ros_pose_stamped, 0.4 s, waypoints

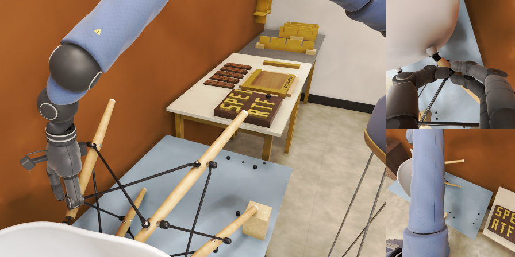R 960 -40 359, 14 -2 -99, 55 -83 10, 2, tips 0 -14 160, 15 9 160, -15 11 161. Base. Camera 686 528 889, -5 -86 -51, -100 6 0
pose: {position: {x: 0.9595, y: -0.0405, z: 0.3586}, orientation: {x: 0.955, y: 0.289, z: 0.064, w: 0.031}}
gripper: {position: 0.0015}
thumb: {thumb_x: 0.0000, thumb_y: -0.0135, thumb_z: 0.1597}
index: {index_x: 0.0152, index_y: 0.0095, index_z: 0.1604}
middle: {middle_x: -0.0152, middle_y: 0.0115, middle_z: 0.1611}
base: {forward: 0.0000, left: 0.0000, turn_left: 0.000}

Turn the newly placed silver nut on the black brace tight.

pose: {position: {x: 0.9606, y: -0.0461, z: 0.3576}, orientation: {x: 0.991, y: -0.111, z: 0.044, w: 0.058}}
gripper: {position: 0.0005}
thumb: {thumb_x: 0.0000, thumb_y: -0.0067, thumb_z: 0.1543}
index: {index_x: 0.0152, index_y: 0.0058, index_z: 0.1572}
middle: {middle_x: -0.0152, middle_y: 0.0058, middle_z: 0.1564}
base: {forward: 0.0000, left: 0.0000, turn_left: -0.001}
